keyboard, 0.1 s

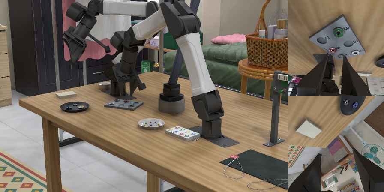R -288 403 1913, -54 74 -39, 16 -37 -92, 75. L -74 512 1799, -18 88 43, -94 -3 -33, 36. Camera 559, 0 28 96, 100 1 0

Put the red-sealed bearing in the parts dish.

L> d1 w1
